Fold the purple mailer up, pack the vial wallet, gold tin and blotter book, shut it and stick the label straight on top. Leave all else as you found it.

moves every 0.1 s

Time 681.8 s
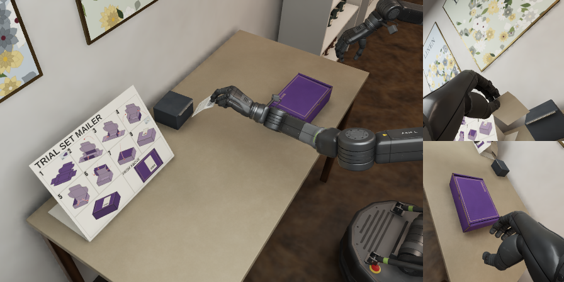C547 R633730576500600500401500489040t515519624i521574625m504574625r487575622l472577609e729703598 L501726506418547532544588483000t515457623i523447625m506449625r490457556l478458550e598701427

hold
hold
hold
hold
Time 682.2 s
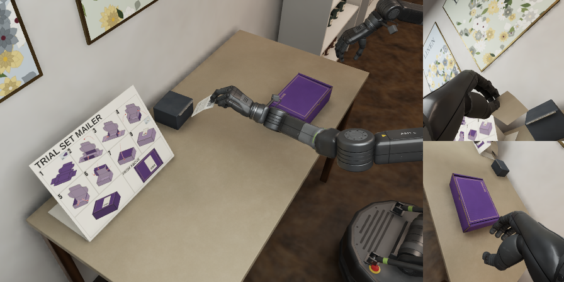C547 R633729576500600500401500489040t515519624i521574625m504574625r487575622l472577609e730703598 L502726506418546532543589483000t515457623i523447625m505449625r490457556l478458550e598701427

hold
hold
hold
R497499500 L518497506500501500500t501483493i499508497m500512493
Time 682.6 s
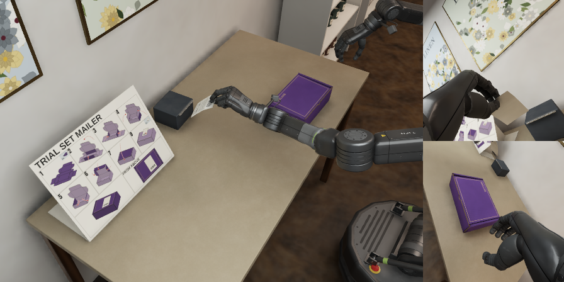C547 R633730576500600500401500489040t515519624i521574625m504574625r487575622l472577609e729703598 L502726507418547532543588483000t515457623i523447625m505449625r490457556l478458550e598701427

R493500500500500499500 L536496514500503500500t500496499i500502500m500503499
R489500500500499498500 L548496519500504500500t500501500i500499500m501499500e500497489
R487500500501499498500 L553497521500504500500t500501499i499499499m502498500e500497494
R484501500501499497500 L555497523500504500500t500502499i500498499m501498499e500498498
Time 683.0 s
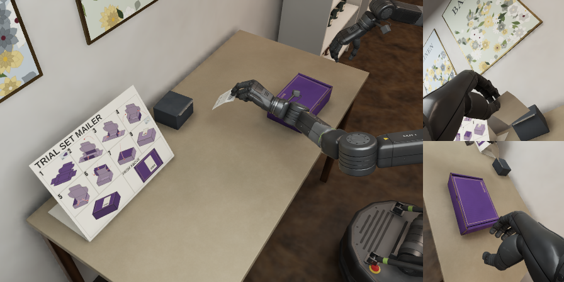C547 R627730576503600501401503488040t515519624i521574625m504574625r487575622l472577609e724703597 L523725516420547537542588480000t515459623i523446625m505447625r490457556l478458550e598700422

R482501500501499497500 L556497524500504500500t500502500i500497500m500497500e500501502
R479502501500499497500 L557497524500504500500t500508500i500493500m501491500r500501502l500501501e500502505
R477501501500500497500 L558497523500504500500t500511501i500492501m501490501r500503503l501502505e500502510
R477501500501500497500 L558497524500504500500t500512501r500502506l500501504e500502514
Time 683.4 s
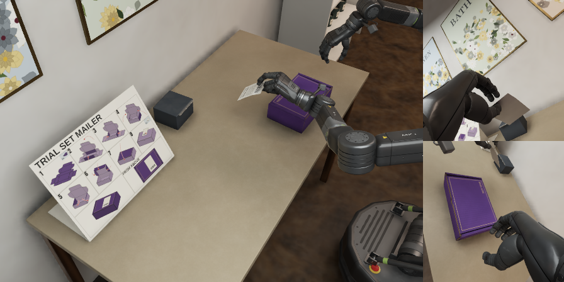C547 R618731577509600501401509487040t515519624i521574625m504574625r487575622l472577609e713701594 L547724526422547542541588478015t515468624i523438625m506438625r490459558l478460553e598700424

R477502501501499497500 L557497523500504500500t500509501r500501504l501502504e500503518
R477502501501499496500 L557497523500505500500t500506500l500501504e501504521
R477501501501499496500 L556497524500505500500r500500502l501501504e502505524
R476501500501499497500 L557497524500504500500t501501500r500500502e503506529
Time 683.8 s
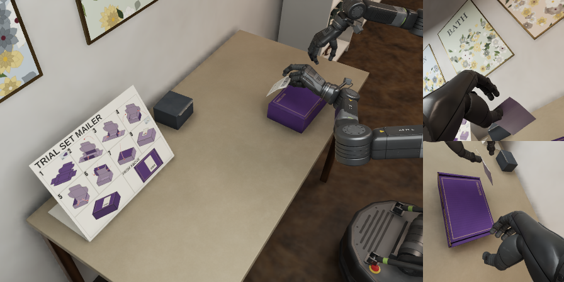C547 R608732577515599502402515486040t515519624i521574625m504574625r487575622l472577609e701699588 L571723537425547547540588475024t515476624i523437625m506436626r490460563l479461558e598702433

R477502501501499497500 L556498523500504500500t501499500r500500502e504507531
R480502501501499497500 L556499523500504500500t501498501r500500502l500500501e507508534
R483500500501499498500 L553503521500504500500t500497500r500500502e509510533
R486500500501500498500 L539513514500503500500t500497500r500500502e509514525
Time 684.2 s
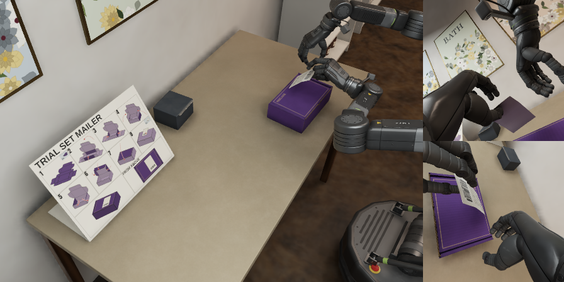C547 R599734577519598503403520484040t515519624i521574625m504574625r487575622l472577609e690696580 L594724547428547551538588473022t516473625i523437625m506436626r490460565l479461559e600705447

R488501500 L523523507500502500500t500497500e508516515
R493500499 L508517502t500497500
L503505500
Lt499498500
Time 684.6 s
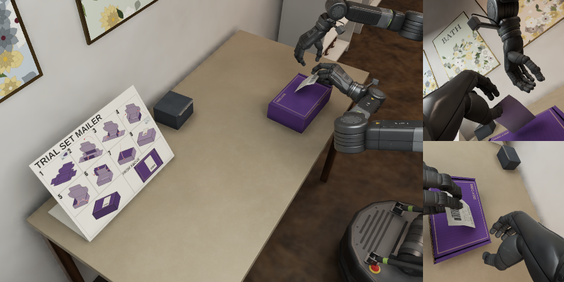C547 R596734577520598503403520485040t515519624i521574625m504574625r487575622l472577609e686694576 L598731548428547552538588473019t516470624i523437625m506436626r490460566l479461559e602710451

hold
R501499500
hold
hold
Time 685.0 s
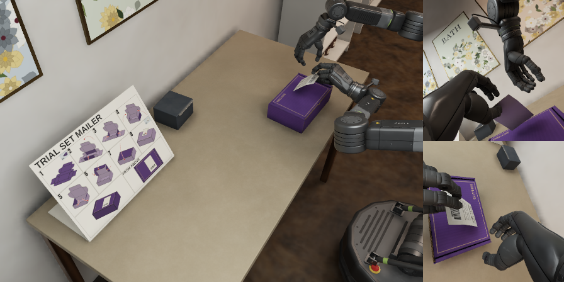C547 R596734577520598503403520485040t515519624i521574625m504574625r487575622l472577609e686694576 L598731548429547552538588473018t515469625i523437625m506436626r490460566l479461559e602710451

R501498499 L500499499
Lt500501500
hold
hold
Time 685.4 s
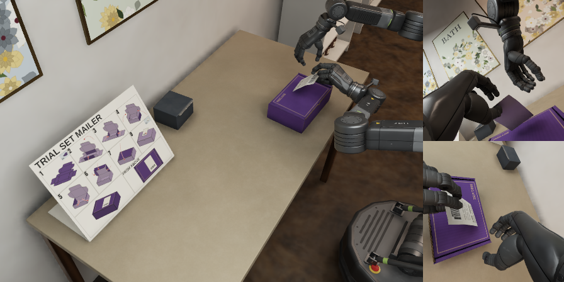C547 R596734577520598503403520485040t515519624i521574625m504574625r487575622l472577609e686694576 L597731548429547552538588473019t515470625i523437625m506436626r490460566l479461559e602710450

hold
hold
R501500499 L500500499
R499508494500499499500 L500505499500503500500
R496516490 L500512499500506500500
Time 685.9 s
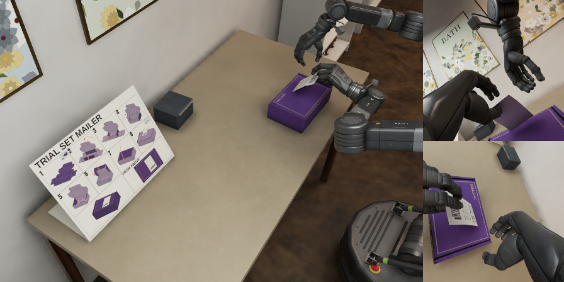C547 R596735577521598503403521484040t515519624i521574625m504574625r487575622l472577609e685695576 L597732548429547553538588472019t515470625i523437625m506436626r490460566l479461559e602710450

R495518489 L501517498500506500500
R496514490 L502518498500504500500
R499508494 L503518498e502507500
L504517498t501501499e503507502
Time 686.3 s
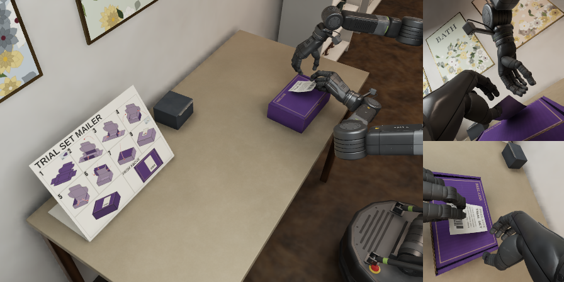C547 R594742573521598504404521484040t515519624i521574625m504574625r487575622l472577609e684698574 L598740548433547557536588469019t515470625i523437625m506436626r490460566l479461559e603713447

L505515497e503509502
L506514496e503509501
L505511497
L504508497t500500501
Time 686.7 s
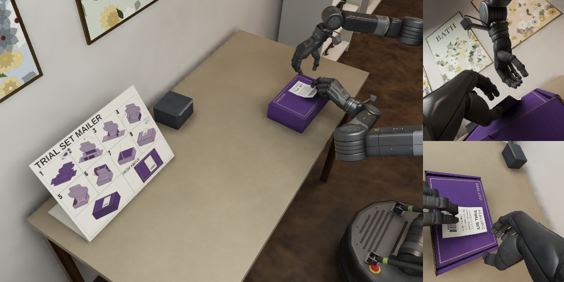C547 R594742573521598503404521484040t515519624i521574625m504574625r487575622l472577609e684698574 L600746547433547557536588470020t516471624i523437625m506436626r490460566l479461559e604717448

L503504498
hold
hold
Lt499499500
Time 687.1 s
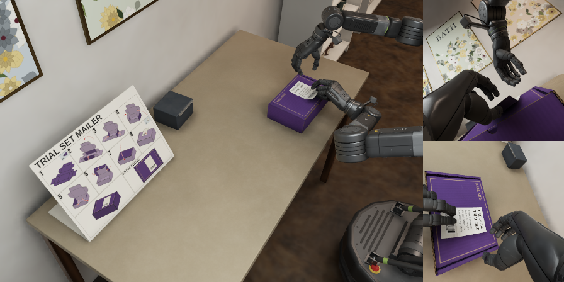C547 R594742573521598503404521484040t515519624i521574625m504574625r487575622l472577609e684698574 L600747546433547557536588470020t515471625i523437625m506436626r490460566l479461559e604718448

hold
hold
L501499500
hold
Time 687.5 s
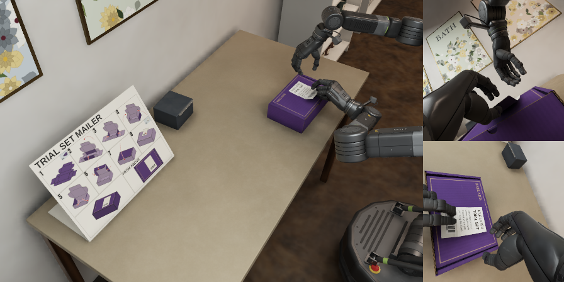C547 R594742573521598503404521484040t515519624i521574625m504574625r487575622l472577609e684698574 L600747546433547557536588469019t515470625i523437625m506436626r490460566l479461559e604718448

hold
L499484501
L496470503e494483499
L494462504500499500500e493479500
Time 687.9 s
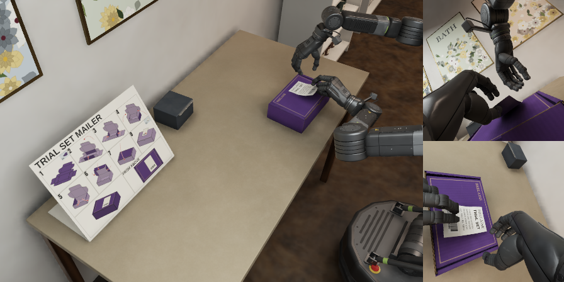C547 R594742573521598503404521484040t515519624i521574625m504574625r487575622l472577609e684698574 L599741547433547557536588470019t515470625i523437625m506436626r490460566l479461559e603714447

L494465503500498500500e495482501
L495478501500497500500t501500500
L496493500
L499511500500499501500
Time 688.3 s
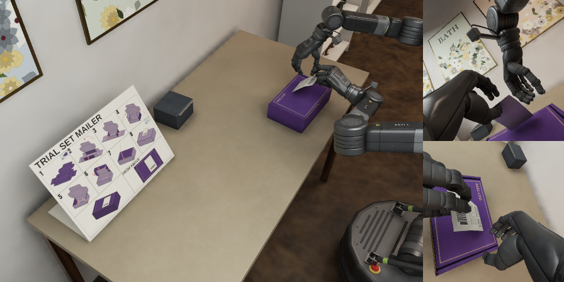C547 R594742573521598503404521484040t515519624i521574625m504574625r487575622l472577609e684698574 L597732548431547555537588470019t515470625i523437625m506436626r490460566l479461559e602710448

L501522499
L503525498e505513503
L504521497e504510503
L505516496
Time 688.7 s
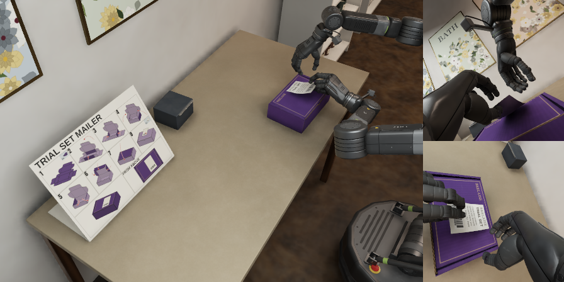C547 R594742573521598503404521484040t515519624i521574625m504574625r487575622l472577609e684698574 L597742547431547555536588471019t515470625i523437625m506436626r490460566l479461559e603715449

L505513496
L505509497t499501499
L504507498
L502504499
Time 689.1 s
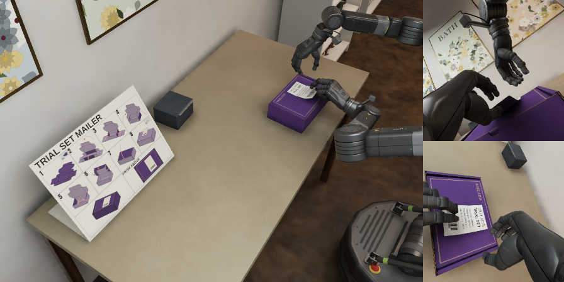C547 R594742573521598503404521484040t515519624i521574625m504574625r487575622l472577609e684699574 L599747546431547555536588471019t515471624i523437625m506436626r490460566l479461559e605718449

hold
hold
Lt500500501
R500500497
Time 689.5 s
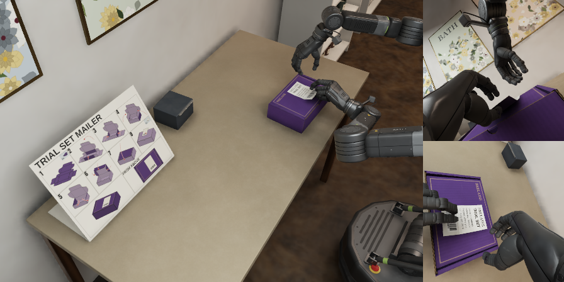C547 R594742573521598503404521484040t515519624i521574625m504574625r487575622l472577609e684699574 L599748546431547555537588471020t515471624i523437625m506436626r490460566l479461559e605718449

R494504488 Lt500499501
R488508477
R486510471
R487511473 Lt501499500
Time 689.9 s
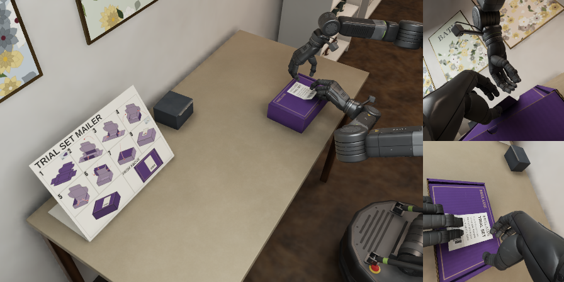C547 R590745565521598503404521484040t515519624i521574625m504574625r487575622l472577609e680700569 L599748546431547555537588471019t515470625i523437625m506436626r490460566l479461559e605718449

R492514484
R498516494
R502514500
R502511500
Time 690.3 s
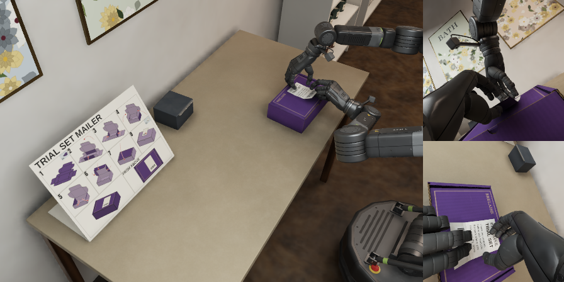C547 R587751560521598503403521484039t515519624i521573625m504574625r487575622l472577609e678703565 L599747546431547555537588471019t515470625i523437625m506436626r490460566l479461559e605718449

R502510501 Lt500501499
R503508501i500503501m500501501
R503498501m500502501
R505488500i500505501
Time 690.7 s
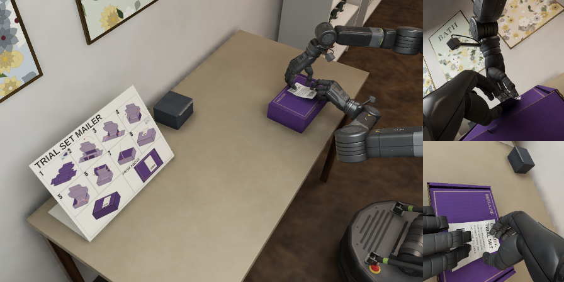C547 R587751560520598503403520484038t515519624i521572625m504573625r487575622l472577609e678703565 L599748546431547555537588471019t515471624i523437625m506436626r490460566l479461559e605719449

R513487493i500504501m500502501e509495513
R521492486i500501500e516500520
R518504488i500499500m501500500 Lt499500501
R509514494m500499500
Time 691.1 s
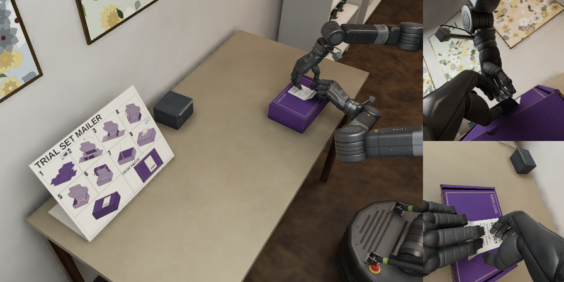C547 R593749557521598504403521484041t515519624i521576626m504575626r487575622l472577609e683703572 L599748546431547555536588471020t515472624i523437625m506436626r490460566l479461559e605718449

R502516498 L502499499
R501514500 L502500498t500499500
R502515500m500502500 L502500498t500498500
L502500499
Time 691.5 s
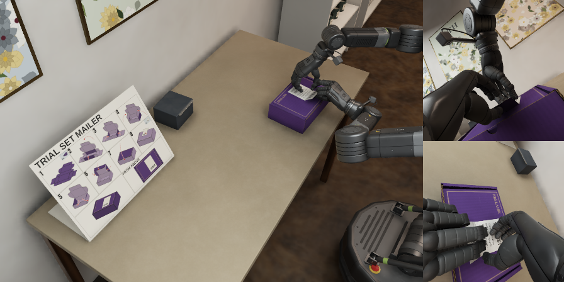C547 R592752556518598503403519484036t515519624i521570624m504571624r487575622l472577609e683705571 L600748546431547555536588471021t515472625i523437625m506436626r490460566l479461559e605719448

Ri501505502m500505501
Ri501507502m500506502 Lt500497499
R505513501i501508502m500507502 Lt500498499
Ri501509502
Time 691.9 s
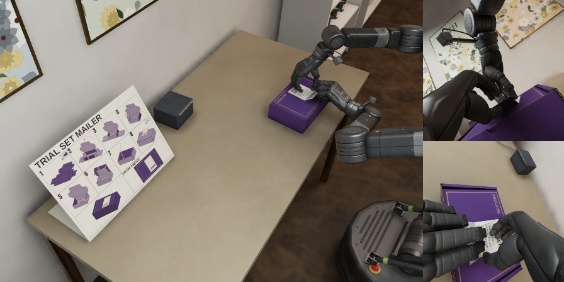C547 R592752556518598503403518484036t515519624i521570624m504571624r487575622l472577609e683705571 L600748546431547555537588471019t515471625i523437625m506436626r490460566l479461559e605719448

Ri501510502m500508502 L501498499t500500499i501498500m500498500
Ri501511502 L503499498t500502499i501496500m500496499
Ri501511503m500509503 L505500496t500502499
Ri501512503 L508499494i500498500m500498500
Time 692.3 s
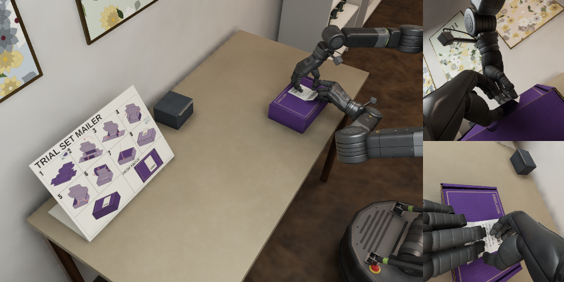C547 R592752556518598503403518484037t515519624i521570624m504572624r487575622l472577609e684705572 L600748545430547555536588471027t515475625i524433625m506433625r490460566l479461559e605719448

Ri501513503m499509503 L511498492500500499500e499499500
Ri501515502m499509503 L513495491498500496500
Ri500517502m499510503 L514492491495500493500
Ri500519502m499511503 L514487492492500490500
